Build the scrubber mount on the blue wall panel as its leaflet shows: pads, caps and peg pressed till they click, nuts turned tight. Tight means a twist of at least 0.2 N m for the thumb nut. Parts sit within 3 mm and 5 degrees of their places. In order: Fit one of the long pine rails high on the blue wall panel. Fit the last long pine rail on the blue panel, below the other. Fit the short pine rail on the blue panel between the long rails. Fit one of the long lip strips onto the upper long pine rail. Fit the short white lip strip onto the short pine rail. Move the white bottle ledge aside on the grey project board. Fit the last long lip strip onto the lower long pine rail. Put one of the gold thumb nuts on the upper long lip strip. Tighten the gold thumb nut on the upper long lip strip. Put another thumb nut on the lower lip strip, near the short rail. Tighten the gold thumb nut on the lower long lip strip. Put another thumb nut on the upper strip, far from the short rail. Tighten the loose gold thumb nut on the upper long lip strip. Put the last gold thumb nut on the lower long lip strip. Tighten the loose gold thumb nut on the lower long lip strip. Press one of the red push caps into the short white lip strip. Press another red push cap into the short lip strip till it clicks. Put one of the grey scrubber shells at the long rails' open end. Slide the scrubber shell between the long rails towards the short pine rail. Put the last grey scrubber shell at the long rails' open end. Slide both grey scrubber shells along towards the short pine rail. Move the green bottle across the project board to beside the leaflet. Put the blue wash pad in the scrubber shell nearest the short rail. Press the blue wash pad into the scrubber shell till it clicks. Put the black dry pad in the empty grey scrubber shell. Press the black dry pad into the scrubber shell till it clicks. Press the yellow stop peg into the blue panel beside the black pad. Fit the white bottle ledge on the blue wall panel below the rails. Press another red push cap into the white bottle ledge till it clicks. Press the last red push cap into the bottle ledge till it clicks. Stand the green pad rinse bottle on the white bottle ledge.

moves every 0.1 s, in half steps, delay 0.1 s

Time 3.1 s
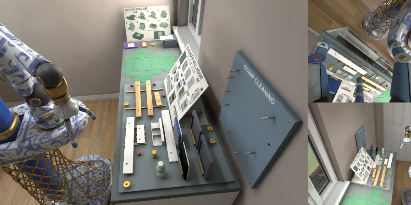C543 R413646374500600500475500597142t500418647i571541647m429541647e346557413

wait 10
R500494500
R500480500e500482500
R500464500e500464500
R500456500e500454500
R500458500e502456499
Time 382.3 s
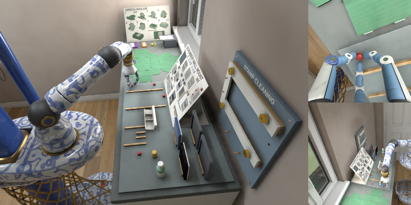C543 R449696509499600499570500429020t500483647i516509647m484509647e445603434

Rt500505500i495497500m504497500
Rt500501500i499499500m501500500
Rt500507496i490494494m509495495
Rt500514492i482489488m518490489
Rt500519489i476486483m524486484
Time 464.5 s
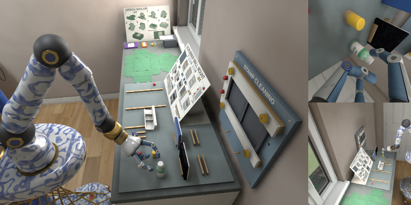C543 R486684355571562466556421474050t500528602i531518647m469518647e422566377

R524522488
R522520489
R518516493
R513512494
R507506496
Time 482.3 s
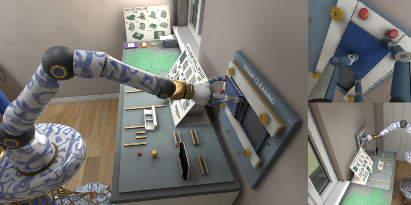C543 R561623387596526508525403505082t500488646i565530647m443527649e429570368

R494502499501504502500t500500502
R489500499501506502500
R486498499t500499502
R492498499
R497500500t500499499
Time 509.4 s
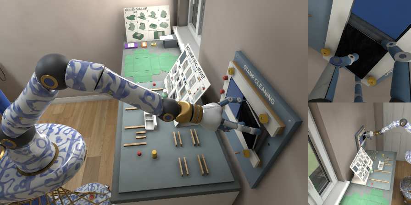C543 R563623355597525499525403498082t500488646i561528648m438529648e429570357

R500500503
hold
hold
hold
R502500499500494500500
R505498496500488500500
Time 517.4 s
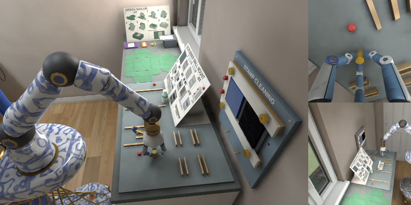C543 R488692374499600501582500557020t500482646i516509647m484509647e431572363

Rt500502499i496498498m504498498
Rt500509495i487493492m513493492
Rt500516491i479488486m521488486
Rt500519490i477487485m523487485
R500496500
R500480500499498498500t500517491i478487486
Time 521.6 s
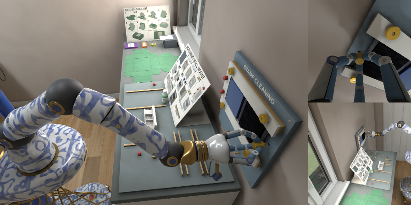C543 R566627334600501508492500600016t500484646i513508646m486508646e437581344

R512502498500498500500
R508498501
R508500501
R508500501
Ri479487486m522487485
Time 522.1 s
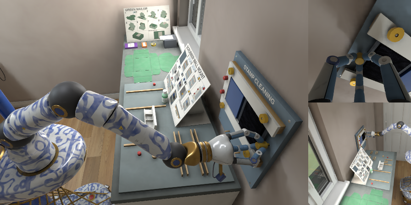C543 R569627334600500510490500600016t500484646i513508646m486508646e439583343

hold
hold
R511500501t500522487i474484481m527484480
R517500502t500523486i473484480m528484479
R523500502
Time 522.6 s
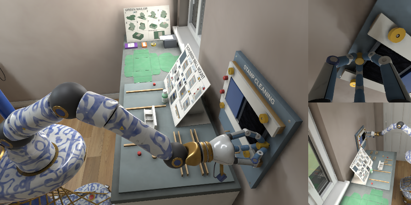C543 R570627334600501510490500600015t500485646i513508645m486508645e439584343

R523500502i473484480m528483479
hold
Ri472484479m528483479
R503500500
R496500501
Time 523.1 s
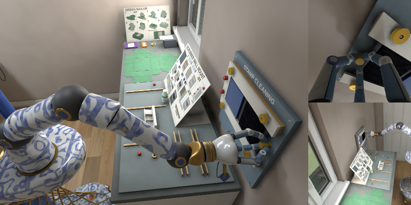C543 R571627334600501510490500600015t500485645i513508645m486508645e440586343

R494500499
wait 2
Rt500517491i478487485m523487485
Rt500506497i492495496m508495496
Rt500499500i501500500m499500500
R497500500t500499500i501501500
Rt500499500i501501500m499501500
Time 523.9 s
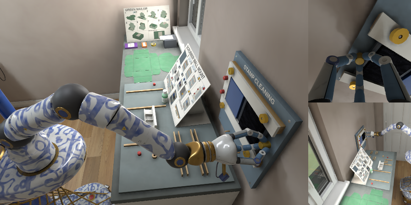C543 R571627334600500510490500600018t500484646i514508646m485509646e440585343

Rt500498499i501501499m499501499
Rt500494500i505503500m496503500
Rt500493500i506503500m494504500
Rt500494501i506503501m495503501
hold
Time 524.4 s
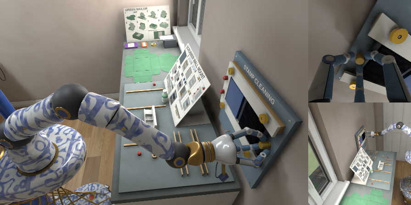C543 R571627334600501510490500600032t500476646i520512646m479512646e440584343

R497498500m497502501
R484498500i502501501
R467498498
R455486496
R447476495m501500500
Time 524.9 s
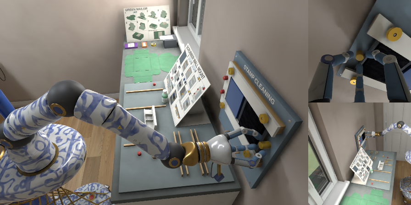C543 R566627334600501510490500600036t500475646i522513647m477513647e438582344

R441464494
R435458494
R434454492
R437456492
R447464495
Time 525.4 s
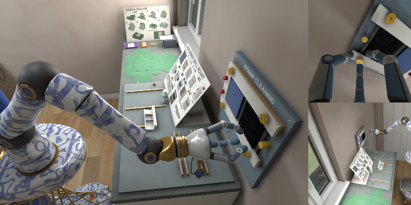C543 R548615332600500509491500600035t500475646i523513647m478513647e423566345

R462472498
R480484498
hold
hold
hold
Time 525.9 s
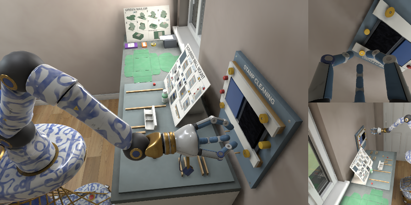C543 R543612332600501510490500600035t500475646i523513647m478513647e418562345

hold
B506507500
B515520500
B524532500
B528537500
B527535500
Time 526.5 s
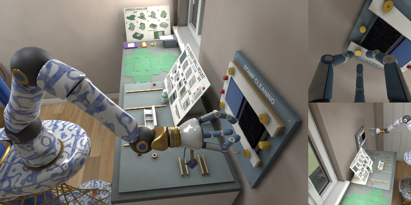C543 R548612340600501510490500600035t500475646i523513647m478513647e423562353

B521528500
B512516500
hold
hold
hold
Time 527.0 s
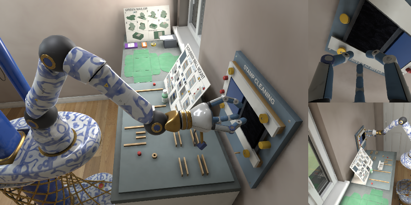C543 R556612352600501510490500600035t500475646i523513647m478513647e431562366

hold
R479496499501500502500
R453490500503500503500
R428488513508498506500
R412492526513496513500
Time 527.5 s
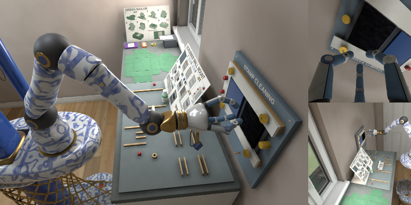C543 R549610352600502510490498600035t500475646i523513647m478513647e424557367

R405498539517496517500
R406504549519496520500
R409510557522496523500
R413514561523496525500
R418518565524498527500
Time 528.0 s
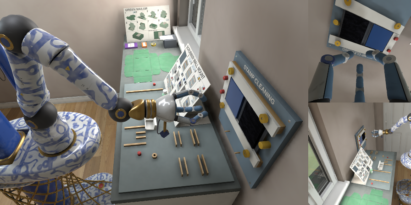C543 R527611362598514513490481598036t500475646i523513647m478513647e406549372

R423522566524500529500
R427526565525502531500
R433528563525502531500
R440528562524504529500
R446530560524506529500
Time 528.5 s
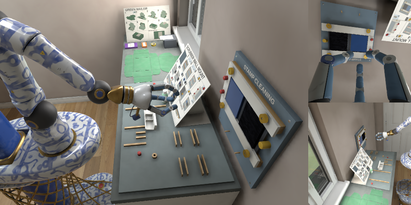C543 R505618381591536518500456590035t500475646i523513647m478513647e382546379

R447532559524508529500
R451532556524510529500
R455534555521512529500
R459536554520512528500
R461538553519514529500
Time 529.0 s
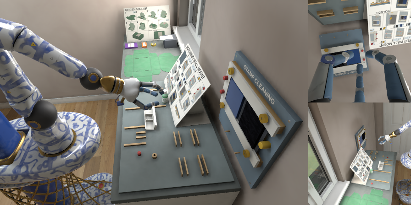C543 R493626394583553519519441579035t500475646i523513647m478513647e374546380

R462538552520514530500
R467540551519516529500
R470544548516518529500
R471546547516520529500
R473548549516520529500
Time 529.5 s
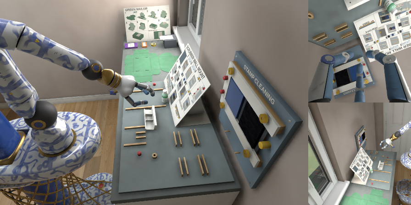C543 R483637407570569518545438564036t500475646i523513647m478513647e375546376

R476550546513522528500
R477552545510524528500
R480554542509524526500
R483558540509524526500
R488562539508526525500
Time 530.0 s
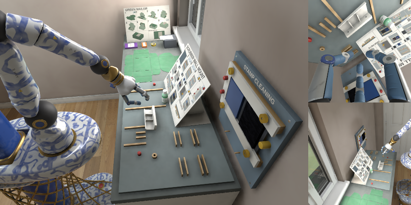C543 R475652420553584512574447542035t500475646i523513647m478513647e390546383

R491568536508526525500
R495574532505526525500
R503582529505528525500
R512588524503526523500e587536555
R514588517502522519500e581542555
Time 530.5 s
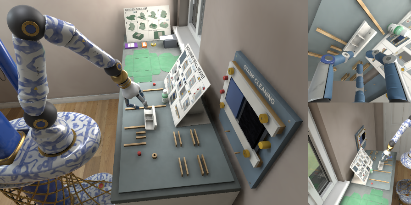C543 R474672428534594505592465519035t500475646i523513647m478513647e412553394

R513572510500516513500
R513552503
R508528501501502502500
hold
hold
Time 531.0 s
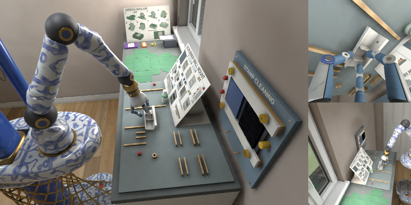C543 R477687430527596502596473509035t500475646i523513647m478513647e422559401

hold
Rt500508501i510506500m490505500
Rt500519497i512507500m488507500
Rt500526488i512507500m488507500
Rt500530479m493504500
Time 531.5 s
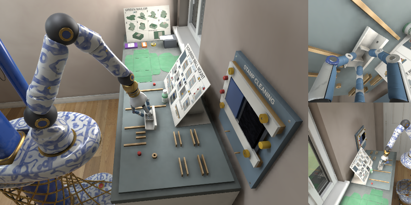C543 R477686430527596503596473509040t500492643i533519647m468519647e422559401

Rt500527476
Rt500521479
Rt500516482
Rt500511483
Rt500506488
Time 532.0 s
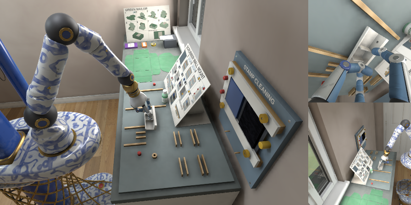C543 R477686430527596503596473509055t500524613i536521647m465521647e422559401

Rt500502493
Rt500500496
Rt500499496
R500502500t500500496
R503514500
R507528499t500500499
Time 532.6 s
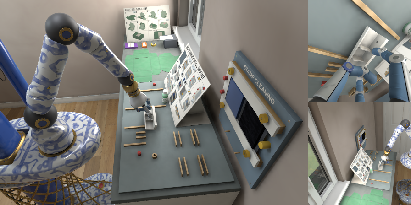C543 R477687430527596503596473509057t500528601i536521647m465521647e422559401

R508532501499502498500
R507530499t500500501
R506524501
R504518499
R503510500t500500502
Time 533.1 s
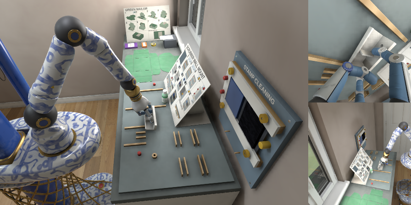C543 R479694430527596502596472509058t500528600i536521647m465521647e427564407

Ri500500499
hold
hold
hold
Ri489494501m512493500
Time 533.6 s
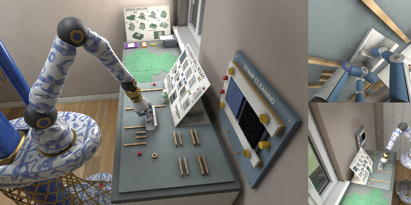C543 R479695430528596502596472509057t500528602i536520646m465521647e427564407

hold
Ri488493500m512493499
Ri487493498m513493498
Ri485493497m514493497
hold
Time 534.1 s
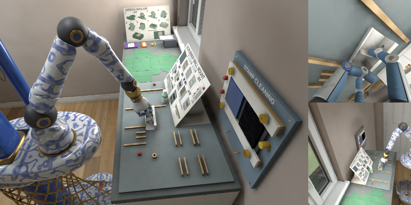C543 R479695430528596502596472509046t500528602i529514648m471514648e427564407

Ri486496497m514496497
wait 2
R494484499
R490466498
R491452495
R495444491
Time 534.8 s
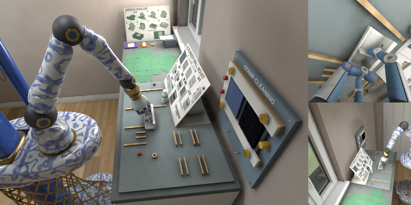C543 R478689430528596502596472509045t500528602i529513648m471513649e423560403

R510436474
R526434450
R545448432500500500500
R560464425500500497500
R567476421
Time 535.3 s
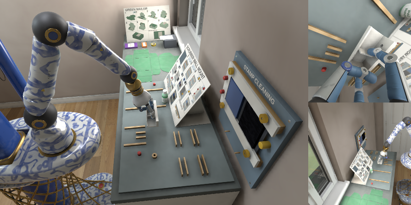C543 R486675417529596502595471509045t500528602i529513649m471513649e419555388

R570482422499500496500
R573490422501500494500
R574494423501500494500
R575498425501502494500
R578498428499502493500
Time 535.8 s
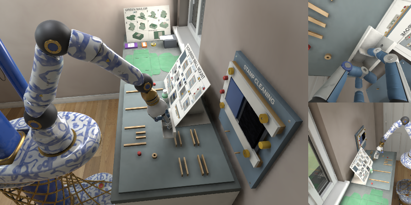C543 R503672399531595503594468509045t500528602i529513649m471513649e425557380

R581500431501500492500
R580502434501500492500e540532454
R584504436501500492500
R587504442500500490500
R590506449501502489500
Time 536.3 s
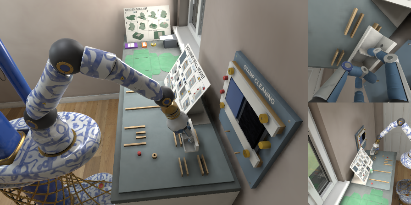C543 R525673381537593504593463508045t500528602i529513649m471513649e436565368

R592506455501502489500
R594504464500500490500
R593504478500500490500
R576502492
R554500500501500494500
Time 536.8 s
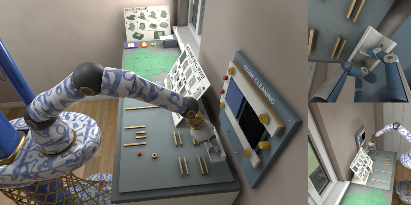C543 R551675371544590504590456507045t500528602i529513649m471513649e450582361

R527498504
R508498504
hold
hold
R504496499498500507500
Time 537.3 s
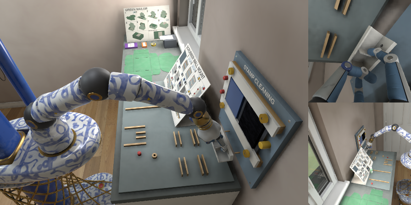C543 R555674371545589504589455507045t500528602i529513649m471513649e452585362

R509492498497500513500
R513492500497500518500
R511492501497500518500
R510494500497500513500
R510496500
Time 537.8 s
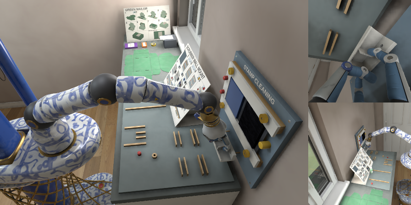C543 R557673371533594502594467508045t500528602i529513649m471512649e458593365

R510498500
R510500502
R506500501
hold
hold
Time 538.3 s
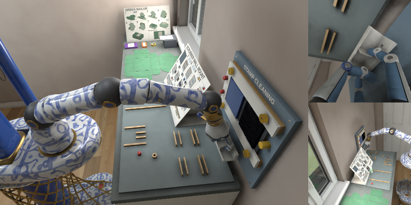C543 R559673371532595502594468508045t500528602i529513649m471513649e459596365

hold
R508498501
R517498502
R518500503
R517498504
R513498503
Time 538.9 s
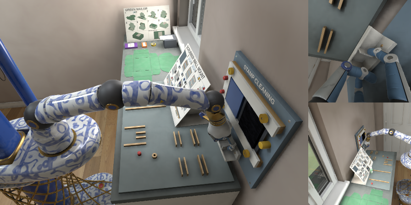C543 R562673371532595502594468508045t500528602i529513648m471512649e461600367

R510500500
R506500501
R503500500500498500500
hold
hold
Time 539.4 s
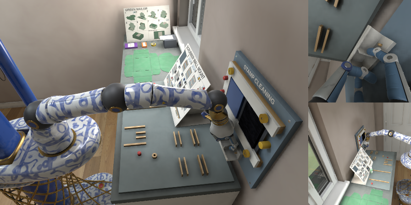C543 R564673371532595502594468509044t500528602i529511648m471511648e462603368

Ri508504500m492504500
Ri513507500m487508500
Ri513508499
Ri510507499m487509499
Ri505506499m491509499
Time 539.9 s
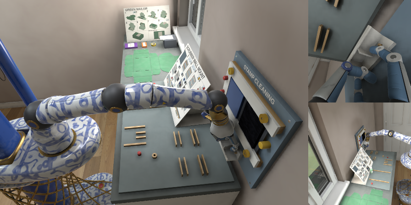C543 R564673372532595502594468509056t500528602i538515648m463514648e462604368

Ri500505501m497508500
Ri494503502m504506501
Ri488501502m511504502
Ri485501502m515503502
R504502502501500502500i484499500m516503501
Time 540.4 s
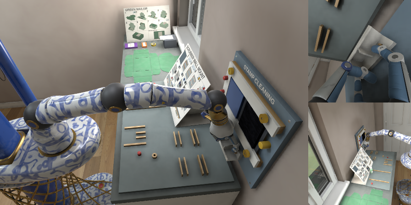C543 R563672371532595502594467509057t500528602i536517649m461517649e462603368

hold
hold
R497486500i507499498m493500498
R489468499i508497498m492497498
R475454498i509495498m491495498
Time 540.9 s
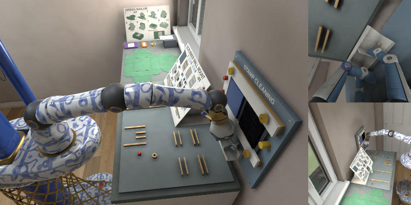C543 R563670372532595503594468508049t500528602i531515649m468515649e461600367

R461448496i505502498m496501498
R441444497498500504500i500506499m502505499
R422442500498500507500i497507499m504507499
R408448501498500510500i497505500e435412487
R399460503497502513500
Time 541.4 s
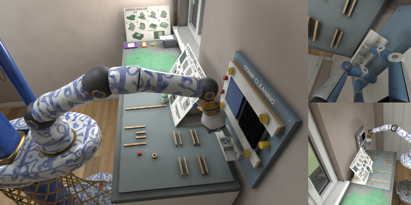C543 R549656371530595502595470509055t500528602i535518647m465518647e448578364

R396474506496502517500i499501500m501501500
R394484507495502519500m500501500
R395496508494500521500
R394506510493500524500
R394518510495500525500
